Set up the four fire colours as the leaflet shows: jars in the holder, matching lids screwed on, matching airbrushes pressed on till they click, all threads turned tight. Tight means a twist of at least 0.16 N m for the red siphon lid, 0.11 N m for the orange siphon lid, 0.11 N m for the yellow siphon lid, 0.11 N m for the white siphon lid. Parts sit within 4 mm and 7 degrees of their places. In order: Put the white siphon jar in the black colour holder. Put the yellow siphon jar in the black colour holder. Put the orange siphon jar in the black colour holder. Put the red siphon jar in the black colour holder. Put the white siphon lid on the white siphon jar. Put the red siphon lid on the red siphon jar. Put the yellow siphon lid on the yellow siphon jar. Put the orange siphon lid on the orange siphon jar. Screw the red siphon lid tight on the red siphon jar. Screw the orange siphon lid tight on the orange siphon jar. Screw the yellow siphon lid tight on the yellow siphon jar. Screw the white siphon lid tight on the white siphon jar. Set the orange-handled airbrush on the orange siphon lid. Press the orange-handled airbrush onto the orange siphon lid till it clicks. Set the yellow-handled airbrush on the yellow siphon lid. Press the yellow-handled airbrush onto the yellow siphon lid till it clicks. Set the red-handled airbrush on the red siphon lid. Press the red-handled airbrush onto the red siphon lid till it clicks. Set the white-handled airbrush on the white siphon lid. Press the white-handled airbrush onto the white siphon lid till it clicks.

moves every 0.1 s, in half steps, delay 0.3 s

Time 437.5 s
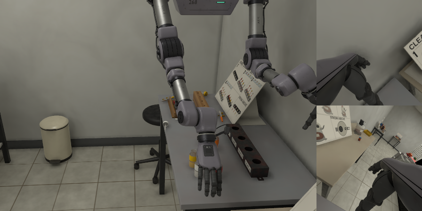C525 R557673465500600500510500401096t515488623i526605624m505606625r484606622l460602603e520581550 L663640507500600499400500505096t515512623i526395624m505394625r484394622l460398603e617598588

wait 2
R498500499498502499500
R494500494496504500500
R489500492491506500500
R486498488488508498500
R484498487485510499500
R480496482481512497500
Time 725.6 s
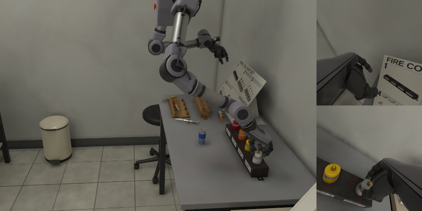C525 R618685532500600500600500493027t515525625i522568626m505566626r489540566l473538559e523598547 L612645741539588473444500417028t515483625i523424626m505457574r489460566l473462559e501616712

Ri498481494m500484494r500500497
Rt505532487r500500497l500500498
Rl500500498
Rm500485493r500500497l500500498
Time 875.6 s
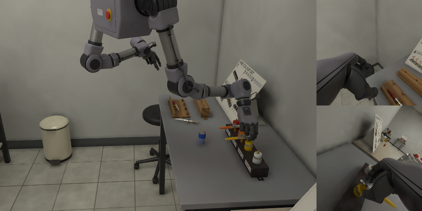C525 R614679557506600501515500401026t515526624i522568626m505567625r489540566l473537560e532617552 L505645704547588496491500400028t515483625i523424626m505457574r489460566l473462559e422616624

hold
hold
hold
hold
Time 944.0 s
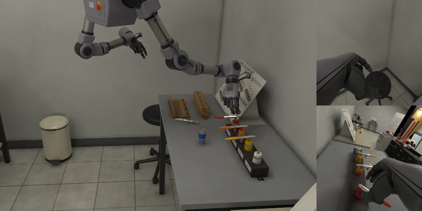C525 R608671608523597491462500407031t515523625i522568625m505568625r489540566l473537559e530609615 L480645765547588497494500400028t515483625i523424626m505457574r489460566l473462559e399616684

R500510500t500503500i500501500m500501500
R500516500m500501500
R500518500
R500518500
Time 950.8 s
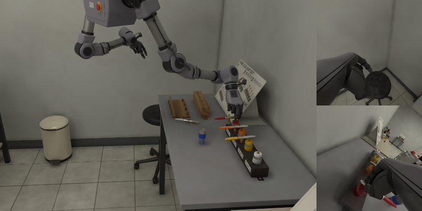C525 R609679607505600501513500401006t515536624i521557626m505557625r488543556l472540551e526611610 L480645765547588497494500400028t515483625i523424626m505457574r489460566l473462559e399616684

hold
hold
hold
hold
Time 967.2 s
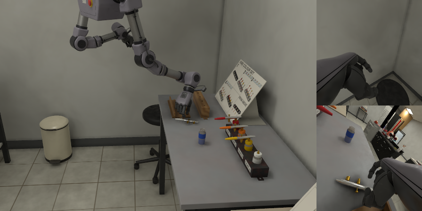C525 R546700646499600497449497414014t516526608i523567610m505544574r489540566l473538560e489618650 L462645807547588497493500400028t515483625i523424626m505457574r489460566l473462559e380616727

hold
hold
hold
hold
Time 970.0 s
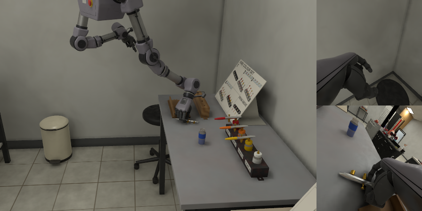C525 R546709646500600497449497414002t516532607i522555609m505544574r489540566l473538560e494616655 L462645807547588497493500400028t515483625i523424626m505457574r489460566l473462559e380616727

Rt501508498m500500497r500500497l500500498
Rm500500497l500500498
Rm500500497r500500497l500500498
Ri499493496m500500497r500501497l500500498
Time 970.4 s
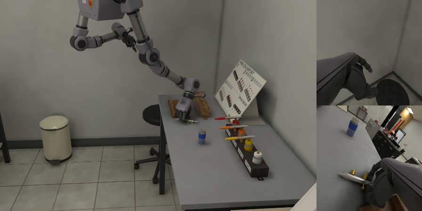C525 R546709646499600497449497414001t516533607i522554609m505544570r489540562l473538557e494616655 L462645807547588497493500400028t515483625i523424626m505457574r489460566l473462559e380616727

hold
Rm500500497r500501498l500501498
R500490500
R500466500502500501500
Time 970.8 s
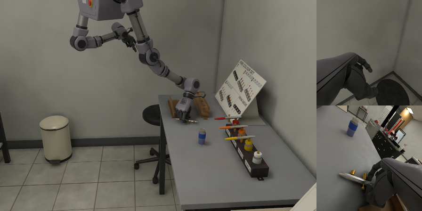C525 R546709646499600497449497414001t515534607i522555609m505544566r488541558l473538554e494616655 L462645807547588497493500400028t515483625i523424626m505457574r489460566l473462559e380616727

R502446501509500500500m500501498r500501499l500501498
R507442504521498500500
R511446506531494501500
R511452508538492502500
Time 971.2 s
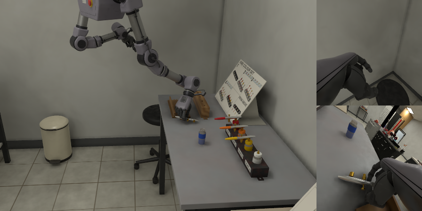C525 R546703646499600499449499414001t515534608i522555609m505544564r488541557l473539552e490617650 L462645808547588497493500400028t515483625i523424626m505457574r489460566l473462559e380616727

R513456509539494503500
R513458509540494501500
R513456509540494501500
R511458508540494501500
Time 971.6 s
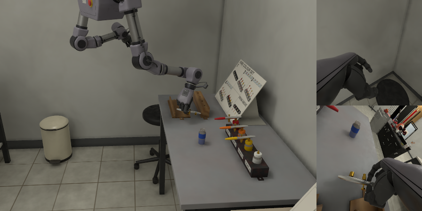C525 R548693649498597523452520414001t515534608i522555609m505545563r488542556l472539551e486617636 L462645807547588497493500400028t515483625i523424626m505457574r489460566l473462559e380616727

R513458509540492501500
R513460509542492502500
R512460511542494502500
R514458512542494502500
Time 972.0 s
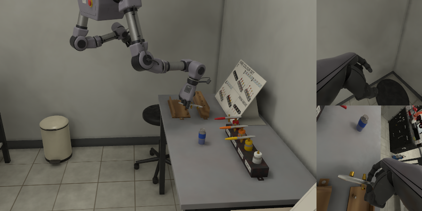C525 R550684652496587550456543421001t515534608i522555609m505545563r488542556l472539551e488612620 L462645807547588497493500400028t515483625i523424626m505457574r489460566l473462559e380616727

R514458512540494501500
R515460510540494501500
R513460509540494501500
R515460510543494500500
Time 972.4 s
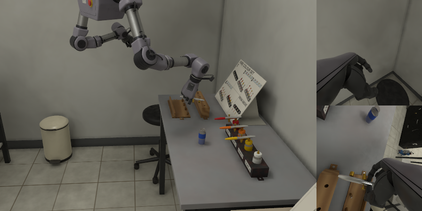C525 R553675656492569572459564435001t515534608i522555609m505545563r488542556l472539551e493603605 L462645807547588497493500400028t515483625i523424626m505457574r489460566l473462559e380616727

R514462512540494501500
R514464512538494500500
R513468509534496500500
R511474506527496501500
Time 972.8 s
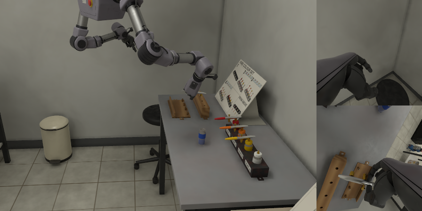C525 R555666659488546588461579453001t515534608i522555609m505545563r488542556l472539551e499593596 L462645807547588497493500400028t515483625i523424626m505457574r489460566l473462559e380616727

R507484504518498501500
hold
R502498501
hold
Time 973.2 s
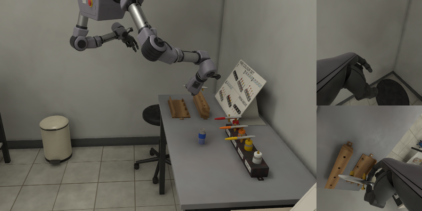C525 R556660661485528595461587469001t515534608i522555609m505545563r488542556l472539551e502589594 L462645807547588497493500400028t515483625i523424626m505457574r489460566l473462559e380616727

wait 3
B500499500
B499497500
B497491500
B494483500
B492475500
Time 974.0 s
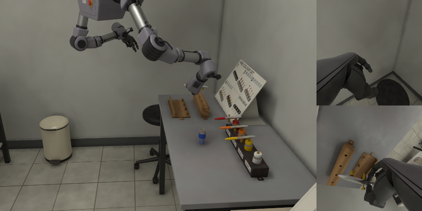C525 R557659661485527595461587470001t515534608i522555609m505545563r488542556l472539551e503589593 L462645807547588497493500400028t515483625i523424626m505457574r489460566l473462559e381616726

B490467500
B487460500
B485454500
B484449500
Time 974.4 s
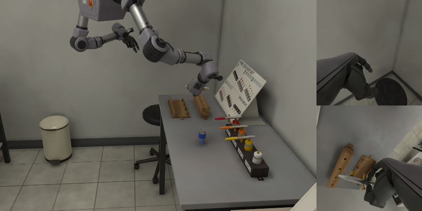C525 R559659653485527595461587470001t515534608i522555609m505545563r488542556l472539551e506589584 L465645800547588497493500400028t515483625i523424626m505457574r489460566l473462559e384616717

B482444500
B480440500
B479436500
B479433500
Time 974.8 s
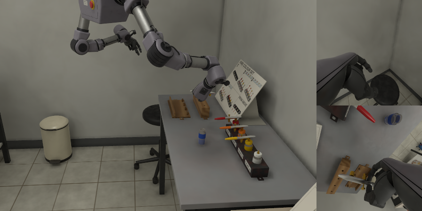C525 R566659633485527595461587470001t515534608i522555609m505545563r488542556l472539551e513589563 L471645780547588497493500400028t515483625i523424626m505457574r489460566l473462559e391616696

B478432500
B478431500
B477430500
B478431500
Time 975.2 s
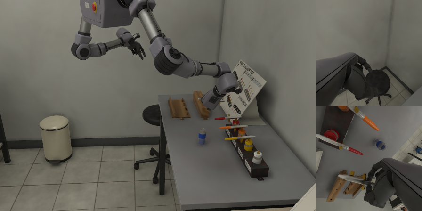C525 R575659605485527595461587470001t515534608i522555609m505545563r488542556l472539551e522589535 L480645752547588497493500400028t515483625i523424626m505457574r489460566l473462559e400616668

B478432500
B479435499
B480439499
B482444500
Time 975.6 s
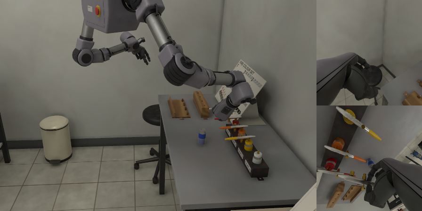C525 R584659576485527595461587470001t515534608i522555609m505545563r488542556l472539551e531589506 L490645723547588497493500400028t515483625i523424626m505457574r489460566l473462559e409616639

B483447500
B485454500
B487460500
B490466500
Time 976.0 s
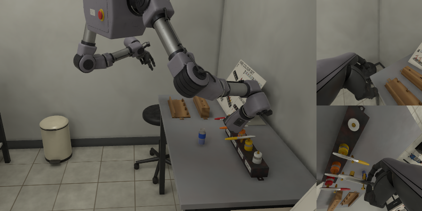C525 R593659550485527595461587470001t515534608i522555609m505545563r488542556l472539551e539589481 L498645697547588497493500400028t515483625i523424626m505457574r489460566l473462559e417616614

B492474500
B494482500
B496490500
Rt503507497i499492496r500501499l500501500
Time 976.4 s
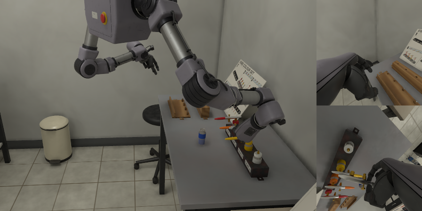C525 R598659534485527595461587470001t515534608i522555609m505545563r488542556l472539551e544589466 L504645681547588497493500400028t515483625i523424626m505457574r489460566l473462559e422616599

hold
hold
hold
hold
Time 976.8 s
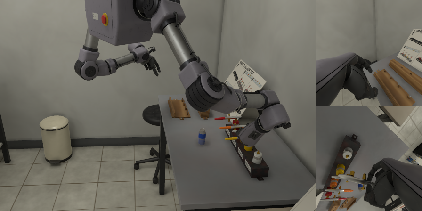C525 R599659530485527595461587470001t516534608i522555610m505545563r488543556l472540551e545589464 L505645677547588497493500400028t515483625i523424626m505457574r489460566l473462559e423616597

hold
hold
hold
hold
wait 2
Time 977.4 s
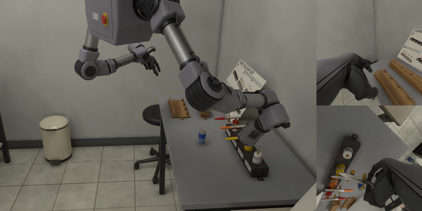C525 R599659531485527595461587470001t516534608i522555610m505545563r488543555l472540551e545589464 L505645677547588497493500400028t515483625i523424626m505457574r489460566l473462559e423616597

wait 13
R505514503507502495500
R509528505516502488500
R512542507525502484500
R516550509528504481500
R516552509525504484500
R512552507518504487500
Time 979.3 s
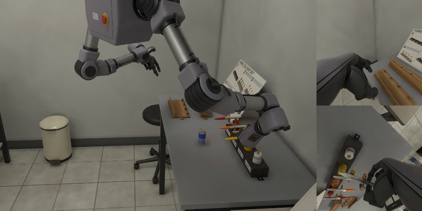C525 R600663531487520597466591477001t516534608i522555610m505545563r488543555l472540551e544593467 L505645677547588497493500400028t515483625i523424626m505457574r489460566l473462559e423616597

R507548504509502491500
R502542501
R500526500
R500510500
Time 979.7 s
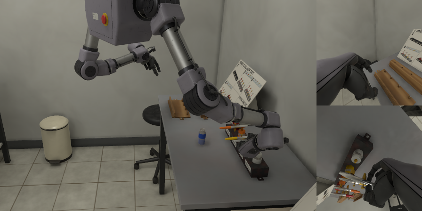C525 R603673533491504600476597494001t516534608i522555610m505545563r488543555l472540551e545600477 L505645677547588497493500400028t515483625i523424626m505457574r489460566l473462559e423616597

Rt500507497i499492494
hold
hold
hold
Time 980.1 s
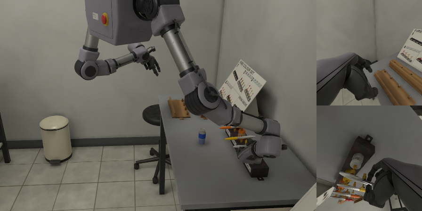C525 R603678533491504600477597494001t516534608i522555610m505545563r488543555l472540551e545602480 L505645677547588497493500400028t515483625i523424626m505457574r489460566l473462559e423616597

hold
hold
hold
hold
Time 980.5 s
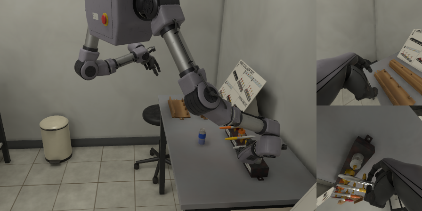C525 R603678533491504600476597494001t515534607i522554609m505545563r488543555l472540551e545602480 L505645677547588497493500400028t515483625i523424626m505457574r489460566l473462559e423616597

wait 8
Rt503507498
hold
hold
hold
hold
hold
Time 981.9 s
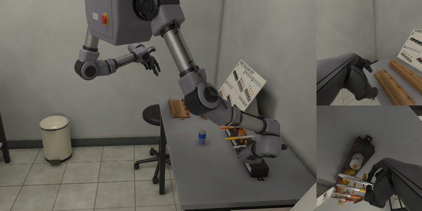C525 R603678533491504600476597494001t516533608i522554609m505545563r488543555l472540551e545602480 L505645677547588497493500400028t515483625i523424626m505457574r489460566l473462559e423616597

hold
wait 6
Rt501508496i499493496
hold
hold
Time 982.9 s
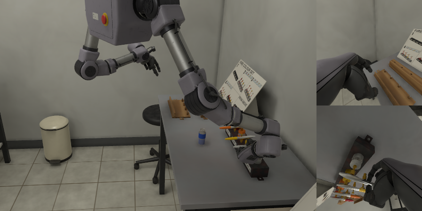C525 R603678533491504600476597494001t516533608i522554609m505545563r488543555l472540551e545602480 L505645677547588497493500400028t515483625i523424626m505457574r489460566l473462559e423616597

hold
hold
hold
hold
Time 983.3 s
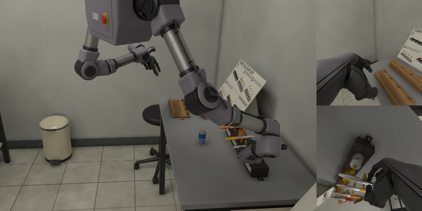C525 R603678533491504600476597494001t515534607i522555609m505545563r488543555l472540551e545602480 L505645677547588497493500400028t515483625i523424626m505457574r489460566l473462559e423616597

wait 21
R500502500503500504500
R500502500505500507500
R500502500505498507500
R500502500503498506500
R500504500
R502508501502500501500
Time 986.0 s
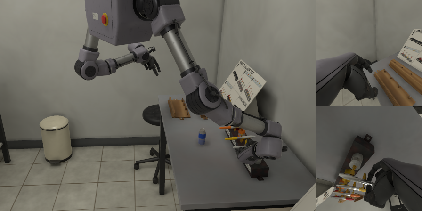C525 R603678533491501600473596496001t515534607i522555609m505545563r488543555l472540551e548602483 L505645677547588497493500400028t515483625i523424626m505457574r489460566l473462559e423616597

R501510498
R500510500
R500510500
R500510500
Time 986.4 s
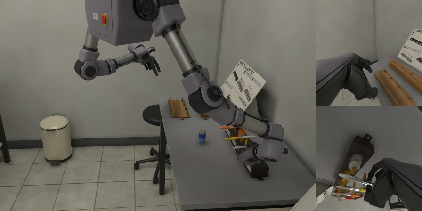C525 R603680533490500600471596497001t515534607i522555609m505545563r488543555l472540551e550602486 L505645677547588497493500400028t515483625i523424626m505457574r489460566l473462559e423616597

hold
hold
R500500500
hold
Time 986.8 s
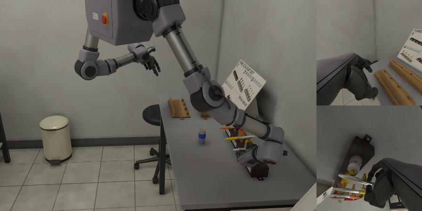C525 R603681533490500600471596498001t515534607i522554609m505545563r488543555l472540551e551603488 L505645677547588497493500400028t515483625i523424626m505457574r489460566l473462559e423616597

hold
hold
hold
R501500503t503507497
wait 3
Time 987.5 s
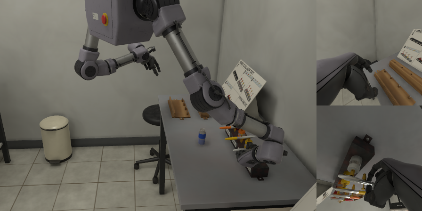C525 R603681533490500600471596497001t515534607i522554609m505545563r488543555l472540551e551603488 L505645677547588497493500400028t515483625i523424626m505457574r489460566l473462559e423616597

hold
hold
hold
hold
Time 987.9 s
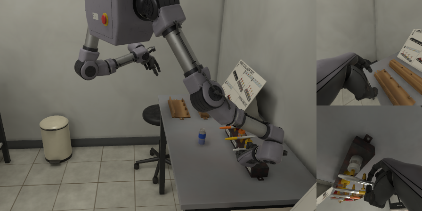C525 R603681533490500600471596497001t515534607i522554609m505545563r488543555l472540551e551603488 L505645677547588497493500400028t515483625i523424626m505457574r489460566l473462559e423616597

hold
hold
hold
hold
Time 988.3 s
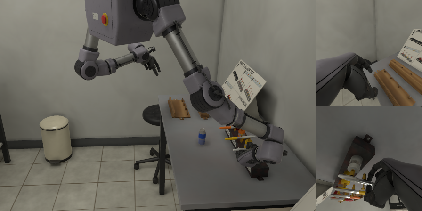C525 R603681533490500600471596497001t515534607i522554609m505545563r488543555l472540551e551603488 L505645677547588497493500400028t515483625i523424626m505457574r489460566l473462559e423616597

hold
hold
hold
hold
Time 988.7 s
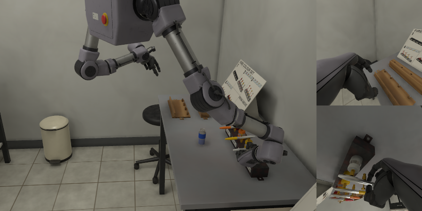C525 R603681533490500600471596497001t515534607i522554609m505545563r488543555l472540551e551603488 L505645677547588497493500400028t515483625i523424626m505457574r489460566l473462559e423616597

hold
hold
hold
hold
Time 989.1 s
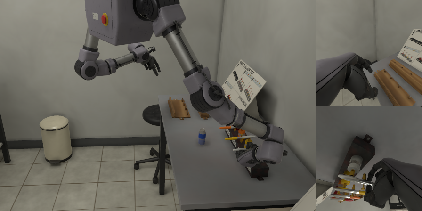C525 R603681533490500600471596497001t515534607i522554609m505545563r488543555l472540551e551603488 L505645677547588497493500400028t515483625i523424626m505457574r489460566l473462559e423616597

hold
hold
hold
hold
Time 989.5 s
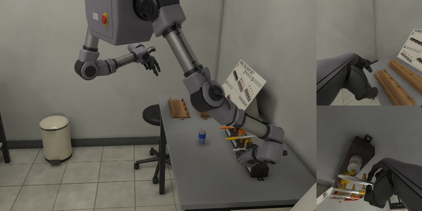C525 R603681533490500600471596497001t515534607i522554609m505545563r488543555l472540551e551603488 L505645677547588497493500400028t515483625i523424626m505457574r489460566l473462559e423616597

R498502499500498496500
R496506498500498487500
R495510497502498480500
R493510496502498480500
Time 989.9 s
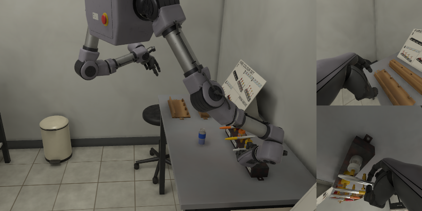C525 R603681533490500599472596497001t515534607i522554609m505545563r488543555l472540551e551603488 L505645677547588497493500400028t515483625i523424626m505457574r489460566l473462559e423616597

R495508497502498483500
R496506498500498487500t502506498i499494497
R496504498499500493500t501502499i500498499
Rt500499500i500501500
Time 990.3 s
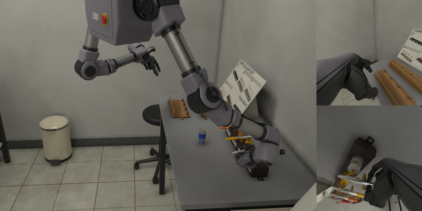C525 R602683533488500599486599498001t515534607i522554609m505545563r488543555l472540551e547604485 L505645677547588497493500400028t515483625i523424626m505457574r489460566l473462559e423616597

hold
Ri500501500
Rt500499500i500501500
Rt500497500i500503500
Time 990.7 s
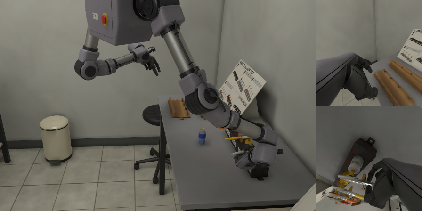C525 R602684532488501599489599498003t515532608i522556609m505545563r488543555l472540551e546604484 L505645677547588497493500400028t515483625i523424626m505457574r489460566l473462559e423616597

Rt501493500i501509500m500499503r500499503l500499502
Rt501492501i501510500m500499506r500497506l500499504
Rt500496500m500500507r500498507l500499504
Ri500503500m500500506r500498506l500499505
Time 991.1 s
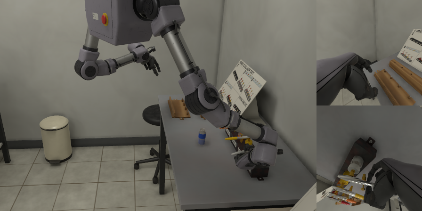C525 R602684532488501599489599498008t515529608i522559609m505544563r488543556l472540552e546604484 L505645677547588497493500400028t515483625i523424626m505457574r489460566l473462559e423616597

Rt500502500m500500506r500500505l500499504
Rr500500503l500499503
Rr500500502l500499502
hold
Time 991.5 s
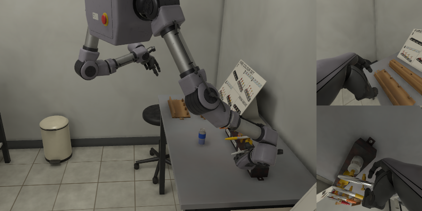C525 R602684532488501599489599498015t515525608i523567609m505544572r489540564l473538557e546604485 L505645677547588497493500400028t515483625i523424626m505457574r489460566l473462559e423616597

hold
hold
hold
hold
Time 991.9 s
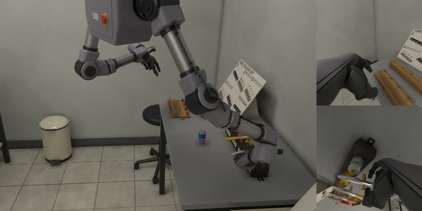C525 R602684532488501599489599498014t516526608i523567609m505544574r489540566l473537559e546604485 L505645677547588497493500400028t515483625i523424626m505457574r489460566l473462559e423616597

hold
hold
hold
hold
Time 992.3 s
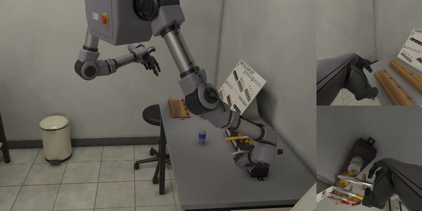C525 R602684532488501599489599498014t516526608i523567609m505544574r489540566l473537559e546604485 L505645677547588497493500400028t515483625i523424626m505457574r489460566l473462559e423616597

hold
hold
hold
hold
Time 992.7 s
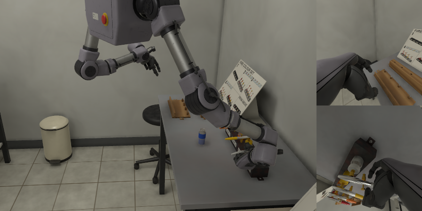C525 R602684532488501599489599498014t516526608i523567609m505544574r489540566l473537559e546604485 L505645677547588497493500400028t515483625i523424626m505457574r489460566l473462559e423616597

hold
hold
hold
hold
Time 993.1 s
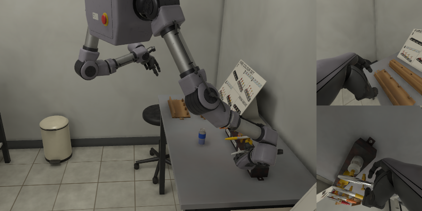C525 R602684532488501599489599498014t516526608i523567609m505544574r489540566l473537559e546604485 L505645677547588497493500400028t515483625i523424626m505457574r489460566l473462559e423616597

hold
hold
hold
hold
